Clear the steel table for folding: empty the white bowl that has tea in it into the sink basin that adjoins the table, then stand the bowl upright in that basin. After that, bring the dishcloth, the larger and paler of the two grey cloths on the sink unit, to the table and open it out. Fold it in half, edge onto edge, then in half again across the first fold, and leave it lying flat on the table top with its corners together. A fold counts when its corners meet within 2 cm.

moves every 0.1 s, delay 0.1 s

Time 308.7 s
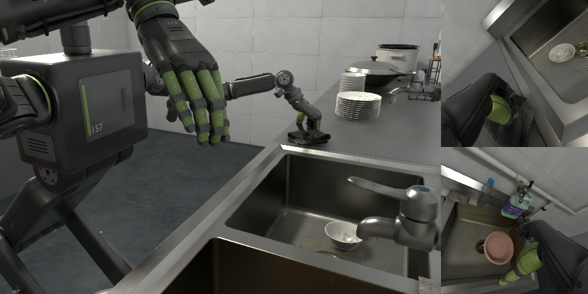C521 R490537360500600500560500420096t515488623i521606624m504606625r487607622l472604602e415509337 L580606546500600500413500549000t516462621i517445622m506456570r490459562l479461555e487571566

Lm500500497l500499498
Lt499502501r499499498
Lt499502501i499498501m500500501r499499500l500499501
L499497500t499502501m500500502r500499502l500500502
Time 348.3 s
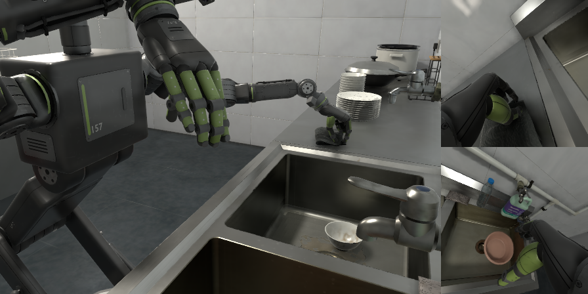C521 R490536360500600500560500420096t515488623i521606624m504606625r487607622l472604602e415509337 L609608543516599496405516525005t515467624i516438626m506456574r490460566l479461560e504568553

L493500502497500491500t500496500i500506500
L494500501497500493500t500497501i501506500
L497499500499500496500t500498501i501506500
L498499499500500498500t500498501i501507499
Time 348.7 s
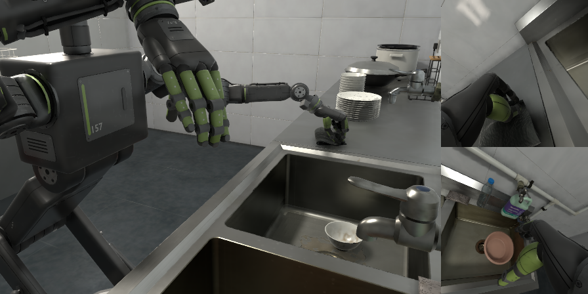C521 R490536360500600500560500420096t515488623i521606624m504606625r487607622l472604602e415509337 L607607544527596493407528524000t515461624i516444626m506456574r490460566l479461560e498569559

L499500499t500495500i501508498
Lt500493500i501508498
Lt500494499i501505498
L499499499500500501500t502481492i504521492m500500498r500500499l500500498
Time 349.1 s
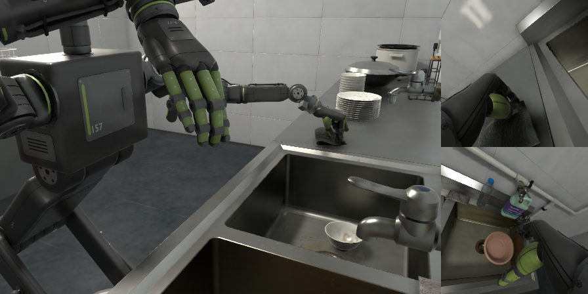C521 R490537360500600500560500420096t515488623i521606624m504606625r487607622l472604602e415509337 L608607544529596493408530524000t515461625i516445627m506456574r490460566l479461560e497569560

L499495499501500504500t504466482i507537481m500500497r500500497
L499489499502500506500t506457473i510546470m500500497l501500497
L499485499502500507500m500500497r500500497
L499485500502499507500m500500497r500500497l501499497
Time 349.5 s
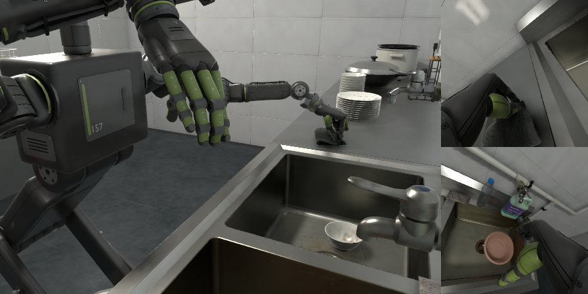C521 R490537360500600500560500420096t515488623i521606624m504606625r487607622l472604602e415509337 L607605543524597494406524525000t515460625i516447626m506456572r490460564l479461558e499568559

L499490499m500500497
L499496499501500502500m500500497r500500497l500500498
Lm500500497r500500497l500500498
L499498500m500500497l500500498
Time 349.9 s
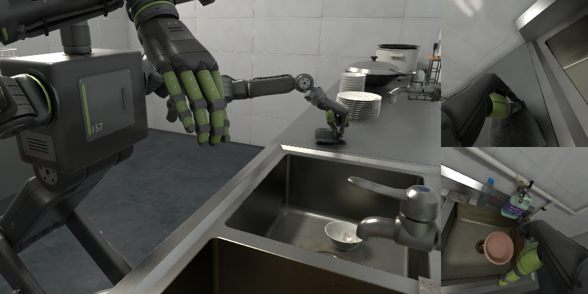C521 R490537360500600500560500420096t515488623i521606624m504606625r487607622l472604602e415509337 L607602543517599496405517524000t515458625i516446626m506456568r491460561l479460555e502566557

L499497500m500500497r499499497l500500498
L501493501500499503500m500500497l500499498
L504489503501497506500m500499498
L506487503502496507500m500499498r500499499
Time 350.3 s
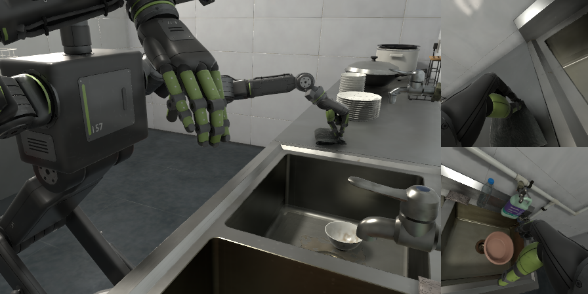C521 R490536360500600500560500420096t515488623i521606624m504606625r487607622l472604602e415509337 L607601544515599496404515524000t515458625i516446626m506456564r490459557l479460552e503565556

L505488502502497507500r500498499l500499499
L502491501502498504500
hold
hold
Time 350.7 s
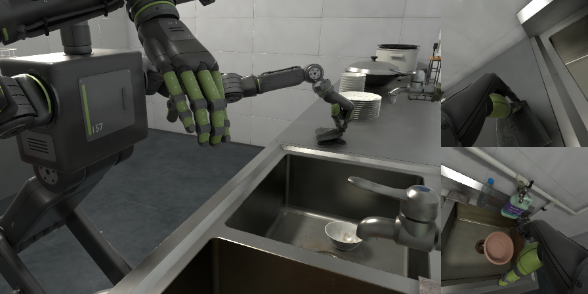C521 R490537360500600500560500420096t515488623i521606624m504606625r487607622l472604602e415509337 L609597545506600499402506520000t515458624i516446626m506455563r490458556l478458551e509562549

L498499500500500500500
hold
L499500499
L500504500500500501500
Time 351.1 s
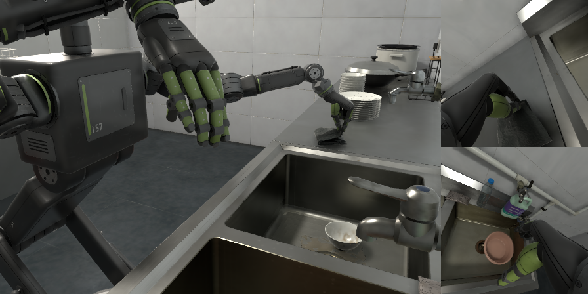C521 R490536360500600500560500420096t515488623i521606624m504606625r487607622l472604602e415509337 L609597545505600499402505520000t515458624i516446626m506455562r490458556l478458551e509562550

L501508501500500502500
L502510501501500502500
L502511500501500502500
L502511501501500502500
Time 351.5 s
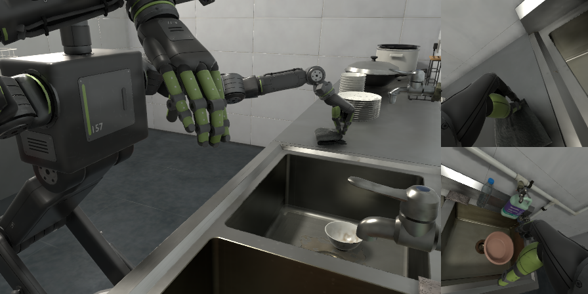C521 R490537360500600500560500420096t515488623i521606624m504606625r487607622l472604602e415509337 L610600546503600499402503520000t515458624i516446626m506455562r490458556l478458551e511562547

L501508500500500502500
L500504500
hold
hold
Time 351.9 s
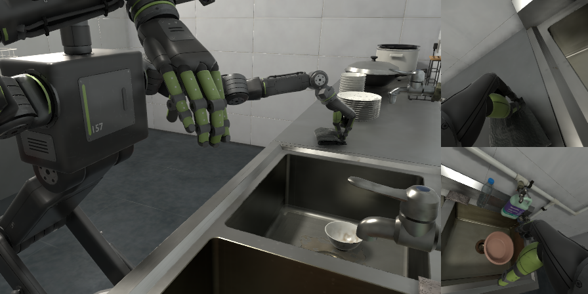C521 R490537360500600500560500420096t515488623i521606624m504606625r487607622l472604602e415509337 L611605546500600499402500520000t515458624i516446626m506455562r490458556l478458551e513562543

hold
Li503517493
Li503492502
Li503492502
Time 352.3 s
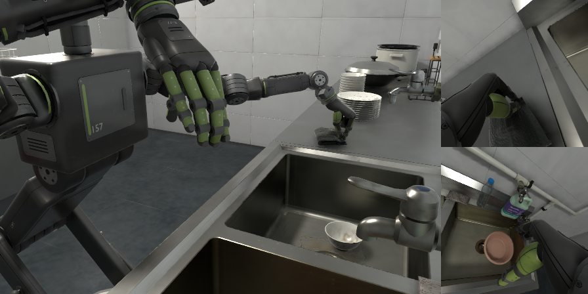C521 R490537360500600500560500420096t515488623i521606624m504606625r487607622l472604602e415509337 L611605546500600500402500520000t515458624i517446626m506455562r490458556l478458551e513562543

Li502492501
Li501492500
Li500492500
Lt505480484i500492500
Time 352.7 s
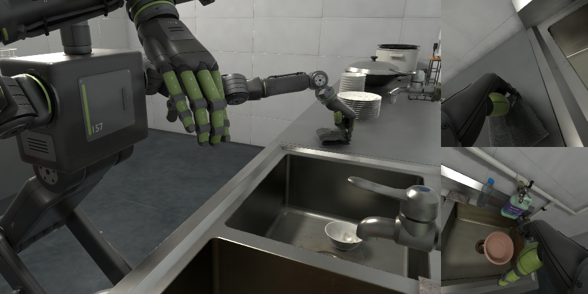C521 R490537360500600500560500420096t515488623i521606624m504606625r487607622l472604602e415509337 L611605546500600500402500520000t516437615i521427629m506454562r490458556l478458551e513562543

Li500492500
Li500492499
Li500492499
Li500494499
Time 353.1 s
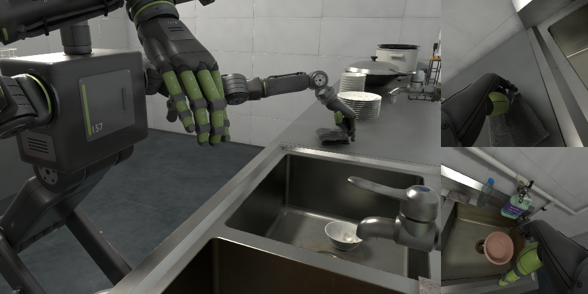C521 R490537360500600500560500420096t515488623i521606624m504606625r487607622l472604602e415509337 L611605546500600500402500520000t519427609i522413629m506454562r490458556l478458551e513562543

Li500499499
L499497500i500499499
L498492500i500497499
L498485499
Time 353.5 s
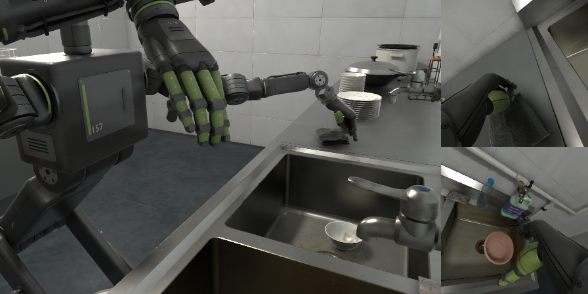C521 R490537360500600500560500420096t515488623i521606624m504606625r487607622l472604602e415509337 L611605546500600500402500520000t520423606i522407628m506455562r490457556l478458551e513562543

L498480499
L499477499
L499479500
L498483500
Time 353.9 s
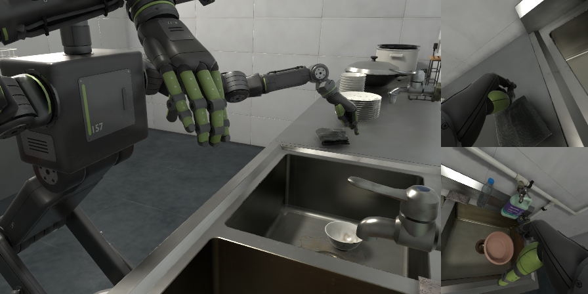C521 R490537360500600500560500420096t515488623i521606624m504606625r487607622l472604602e415509337 L611598546500600500402500520000t520423606i522405627m506455562r490457556l478458551e514559544

L498490500
hold
hold
hold
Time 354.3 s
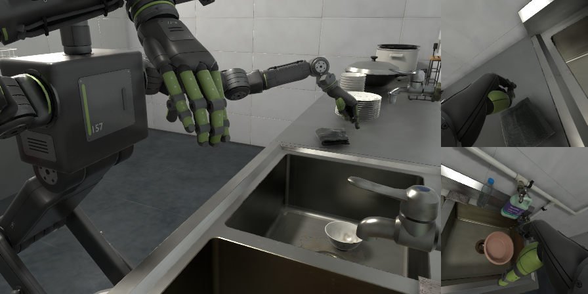C521 R490537360500600500560500420096t515488623i521606624m504606625r487607622l472604602e415509337 L611594546500600500402500520000t520423605i522405627m506455562r490457556l478458551e514558544

L502498499503497497500t497527514i493505498m500501512r500502510l501503509
L504497499506493494500t495550519
L506497499508491492500m500501510
L507496499509490491500i498507499
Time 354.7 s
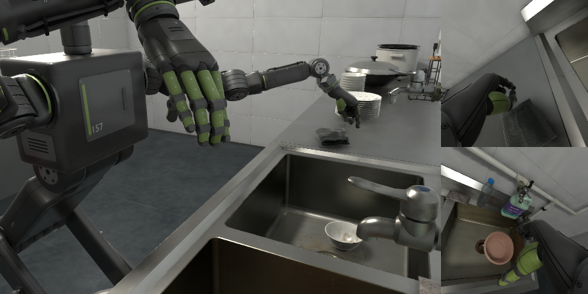C521 R490537360500600500560500420096t515488623i521606624m504606625r487607622l472604602e415509337 L612594546504600504401503515000t518442616i517410627m506457571r490460563l479461557e513559546

L508496498509489491500i500511500
L508496498509489491500t500509500i500512500
L508497498510490491500t500503500i500511500
L508497499510490491500t499500500i500512500
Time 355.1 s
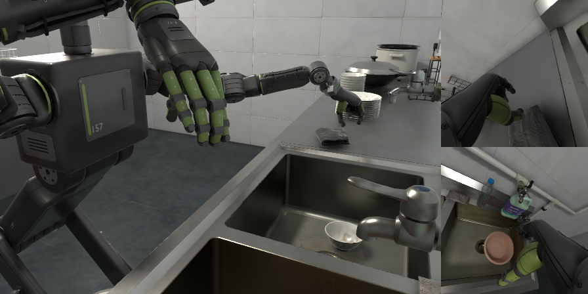C521 R490537360500600500560500420096t515488623i521606624m504606625r487607622l472604602e415509337 L616593546515597519401515500020t515473624i515420626m506457574r490459566l479461560e511562547

L508499498510489491500t500497499i500503499
L508502497511489492500t502482495i502516496m500500498r500500498l500499498e506505488
L508507497512490493500t500497499i500505499m500499500r500501500l500500499
L508510498513491494500t501484495i502519495m500500498r500500498l500500498
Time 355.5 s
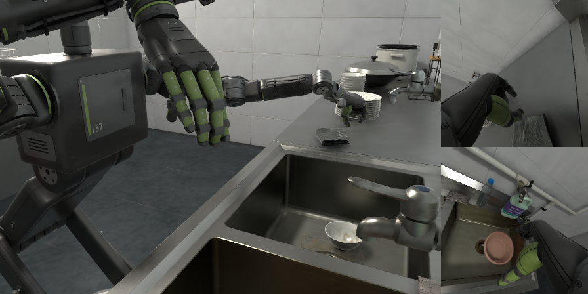C521 R490537360500600500560500420096t515488623i521606624m504606625r487607622l472604602e415509337 L621593546522590537405528488012t515471623i516430625m506457574r490459566l479461560e513564543

L508513497514491495500t499509503i499497502m500500501r500500501l500500501
L508513497514490496500t500495499i500506499m500500499r500500499l501500500
L507510497512492496500t499511503i498491503m500500502r500500501l500500501
L505507498509494497500r500500501
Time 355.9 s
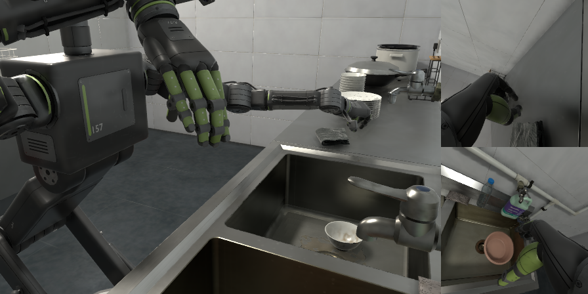C521 R490536360500600500560500420096t515488623i521606624m504606625r487607622l472604602e415509337 L625599546522580556409538482004t515467623i516438624m506457573r490460565l479461559e517568532

L501503499505496498500
L499500499
L498499501501500500500
hold
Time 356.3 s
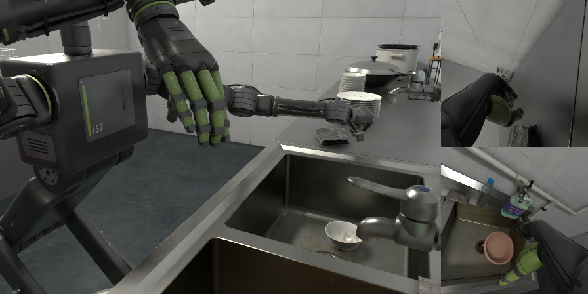C521 R490537360500600500560500420096t515488623i521606624m504606625r487607622l472604602e415509337 L626601546521574564412542480012t515472624i515434625m506456575r490460566l478461559e519568526

L499498500
hold
L498493499498501500500t500512500i500488500
L498484500493503501500t500524500i500476500
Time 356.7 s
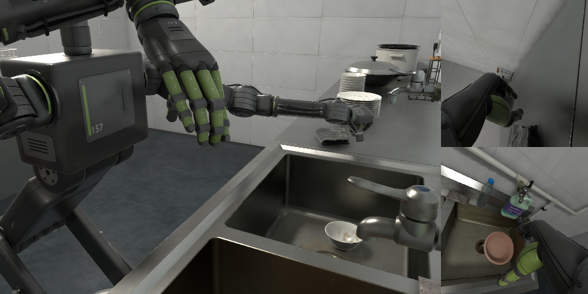C521 R490536360500600500560500420096t515488623i521606624m504606625r487607622l472604602e415509337 L626601546521573565412542480013t515473624i515434625m506456575r490460566l478461559e519568525

L497475503489505503500t500534500i499466500
L496468503486508504500t500529499i500472498
L494465504485509504500t501519498i501483498
L491465505485510505500
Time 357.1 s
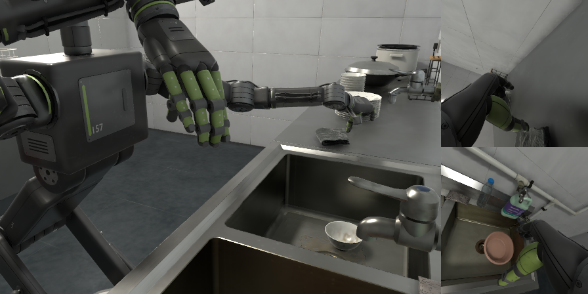C521 R490537360500600500560500420096t515488623i521606624m504606625r487607622l472604602e415509337 L626592546522583552409536481062t515505625i514400625m506456575r490460566l478461559e518565533

L488468507486511506500
L486471510487511507500
L484472512488512507500
L483472512488512507500
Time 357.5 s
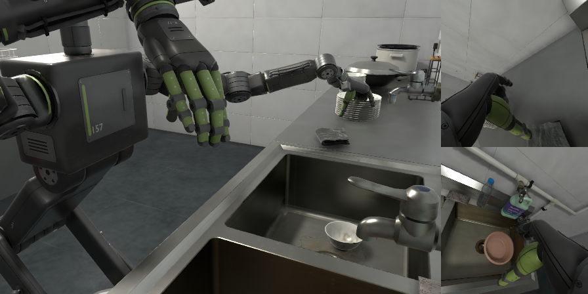C521 R490537360500600500560500420096t515488623i521606624m504606625r487607622l472604602e415509337 L621580549520593530404525489072t516512623i516395624m506456575r490460566l478461559e515559542

L483472512488512507500
L483473512488512507500
L484475511489511507500
L487479508491510506500
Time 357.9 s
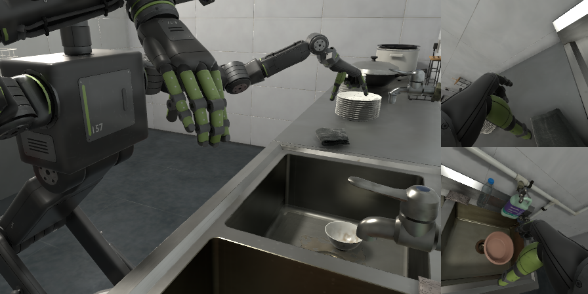C521 R490536360500600500560500420096t515488623i521606624m504606625r487607622l472604602e415509337 L614569553514599509401514504072t516513623i516394624m506456575r490460566l478461559e514551546

L491486504494507503500
L495493502
hold
hold
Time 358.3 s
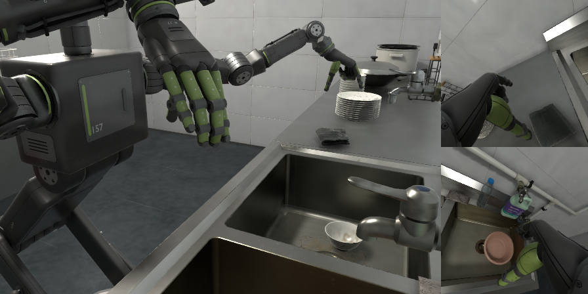C521 R490537360500600500560500420096t515488623i521606624m504606625r487607622l472604602e415509337 L611563555509600498401509513072t516513623i516394624m506456575r490460566l478461559e515545545

hold
hold
hold
hold
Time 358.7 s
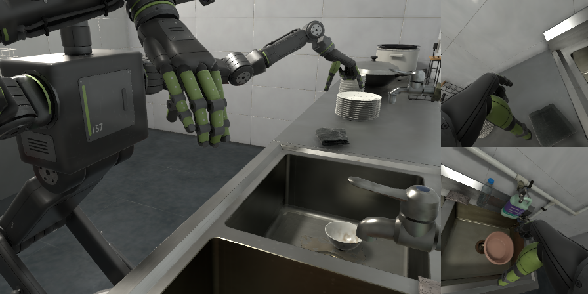C521 R490537360500600500560500420096t515488623i521606624m504606625r487607622l472604602e415509337 L611563555509600499401509513072t516513623i516394624m506456575r490460566l478461559e515545545

hold
hold
hold
hold
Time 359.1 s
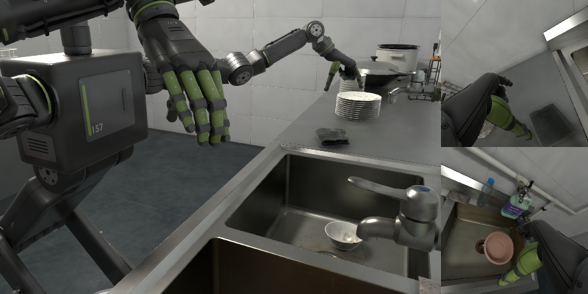C521 R490537360500600500560500420096t515488623i521606624m504606625r487607622l472604602e415509337 L611563555509600499401509513072t516513623i516394624m506456575r490460566l478461559e515545545

hold
hold
hold
hold
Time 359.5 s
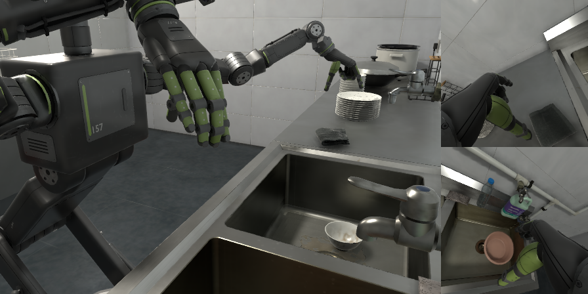C521 R490537360500600500560500420096t515488623i521606624m504606625r487607622l472604602e415509337 L611563555509600499401509513072t516513623i516394624m506456575r490460566l478461559e515545545

hold
hold
hold
hold
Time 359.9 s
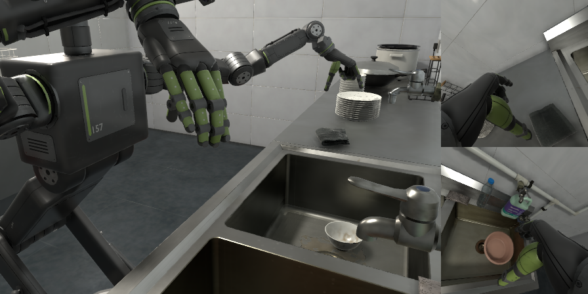C521 R490537360500600500560500420096t515488623i521606624m504606625r487607622l472604602e415509337 L611563555509600499401509513072t516513623i516394624m506456575r490460566l478461559e515545545

hold
hold
hold
hold
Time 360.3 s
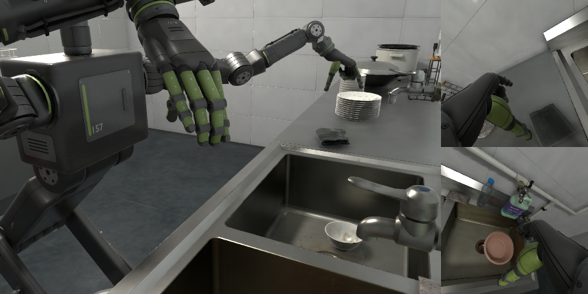C521 R490537360500600500560500420096t515488623i521606624m504606625r487607622l472604602e415509337 L611563555509600499401509513072t516513623i516394624m506456575r490460566l478461559e515545545

hold
hold
hold
hold
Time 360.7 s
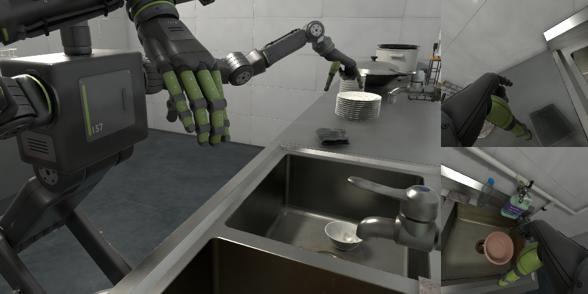C521 R490537360500600500560500420096t515488623i521606624m504606625r487607622l472604602e415509337 L611563555509600499401509513072t516513623i516394624m506456575r490460566l478461559e515545545

hold
hold
hold
hold
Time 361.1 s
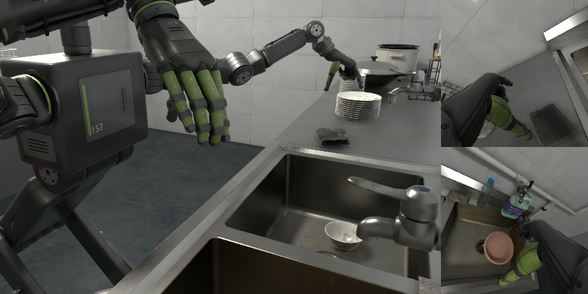C521 R490537360500600500560500420096t515488623i521606624m504606625r487607622l472604602e415509337 L611563555509600499401509513072t516513623i516394624m506456575r490460566l478461559e515545545

done
